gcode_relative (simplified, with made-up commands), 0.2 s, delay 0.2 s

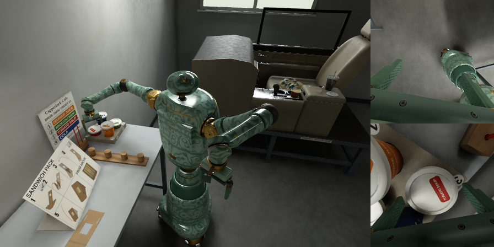R 336 -648 91, 0 0 -100, 98 -20 0, 110. L 353 448 372, 0 0 -100, 0 -100 0, 110. Base. Camera 837 741 1072, -60 -55 -58, -68 73 1

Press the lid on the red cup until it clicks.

G4 P0
